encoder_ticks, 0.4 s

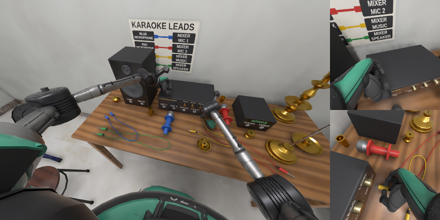R joints 33 9 -35 76 2 -86 136, 575 -115 27, 44 38 -81, -4 -89 -45, 1, tips 18 34 106, 20 55 108, 7 45 63, -10 43 56, -22 42 50. L joints 67 41 -75 77 65 -37 55, 642 123 158, 5 -52 -85, -100 -9 0, 14, tips 17 -26 106, 17 -67 108, 6 -43 74, -10 -41 66, -21 -39 60. Torso joints 319. Base. Head 14 45. Camera 103 20 594, 65 17 -74, 24 -97 -1
2419,2152,1651,2910,2070,1069,3601,1,18,34,106,20,55,108,7,45,63,-10,43,56,-22,42,50,2814,2513,1194,2929,2783,1632,2676,14,17,-26,106,17,-67,108,6,-43,74,-10,-41,66,-21,-39,60,319,0,0,2048,2207,2560

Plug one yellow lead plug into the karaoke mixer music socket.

2422,2150,1651,2903,2069,1073,3601,0,19,39,104,20,50,105,7,45,63,-11,42,56,-21,41,51,2814,2514,1194,2929,2784,1632,2675,14,17,-26,106,17,-67,107,6,-44,74,-10,-40,66,-21,-39,60,319,0,0,2048,2207,2560
